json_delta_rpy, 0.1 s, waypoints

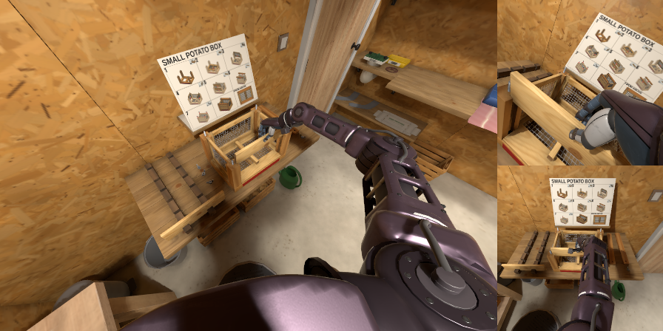R 600 -174 253, -4 27 -96, 80 58 13, 6, tips 12 29 104, 18 48 106, 3 47 105, -11 45 103, -23 43 92. Base. Head -11 54. Camera 123 -18 753, 57 -11 -81, -20 -98 0

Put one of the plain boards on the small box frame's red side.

{"arm": {"position": {"x": 3.3, "y": 1.9, "z": -5.0}, "rotation": {"roll": -1.7, "pitch": 2.6, "yaw": 0.0}, "grip": 0.00, "thumb": {"thumb_x": -1.9, "thumb_y": 33.5, "thumb_z": -18.1}, "index": {"index_x": -1.9, "index_y": -22.9, "index_z": -11.9}, "middle": {"middle_x": 1.3, "middle_y": -8.2, "middle_z": -5.0}, "ring": {"ring_x": 0.8, "ring_y": -1.7, "ring_z": -0.6}, "little": {"little_x": 1.4, "little_y": -1.2, "little_z": -0.4}}, "base": {"forward": 0.2, "left": 0.5, "turn_left": 0.0}}
